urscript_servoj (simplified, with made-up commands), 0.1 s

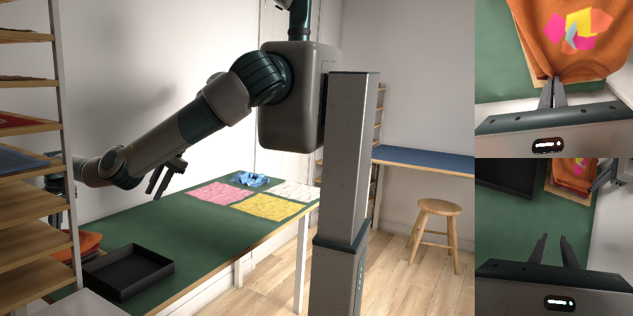R joints 85 13 -117 110 -134 55 30, 555 71 941, 34 30 -89, 94 -12 32, 34. L joints 50 17 -33 46 35 -78 3, 790 308 833, 17 -2 -99, 12 99 0, 4. Torso joints 856. Base. Camera -312 1059 1396, 45 -86 -24, -88 -47 2
right: servoj([1.4916, 0.2309, -2.0494, 1.9260, -2.3421, 0.9564, 0.5321])
right: rq_move(187)
left: servoj([0.8799, 0.3041, -0.5806, 0.8066, 0.6093, -1.3621, 0.0482])
left: rq_move(246)
set_torso([0.856])
set_base([0.000, 0.000, 0.0000])

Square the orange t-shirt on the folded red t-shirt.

left: servoj([0.8717, 0.3090, -0.6094, 0.8837, 0.5737, -1.4111, 0.0805])
left: rq_move(244)
set_base([0.000, 0.000, 0.0004])
